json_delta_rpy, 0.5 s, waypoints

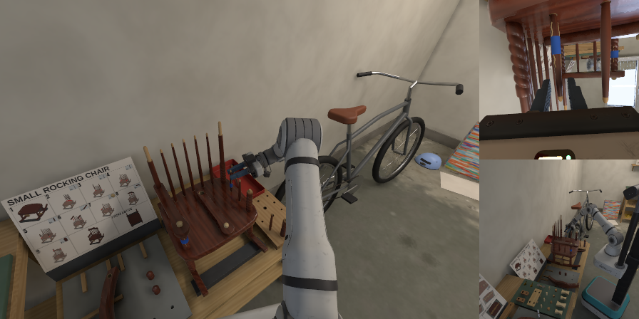R 639 37 299, -14 96 -26, -99 -14 0, 26. Base. Camera 7 133 907, 75 -16 -64, -20 -98 0

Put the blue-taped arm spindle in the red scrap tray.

{"arm": {"position": {"x": -0.8, "y": 0.2, "z": -0.3}, "grip": 0.00}, "base": {"forward": -0.1, "left": 0.0, "turn_left": 0.0}}
